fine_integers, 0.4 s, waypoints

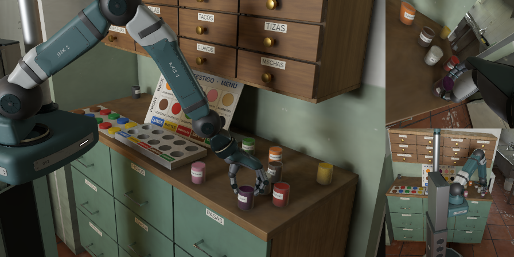R 549 304 906, 0 0 -100, 86 50 0, 37, tips 15 22 124, 21 74 125, 4 74 125. Base. Camera 893 -644 1500, -44 81 -38, 88 47 0
54929,30444,90559,-15628,-27246,2,3709,1504,2201,12387,2085,7414,12531,364,7408,12482,0,0,0

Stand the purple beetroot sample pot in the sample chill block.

53983,31204,93552,-15384,-27374,27,2249,1692,4428,11826,2094,5862,12131,468,6558,12296,24,0,4
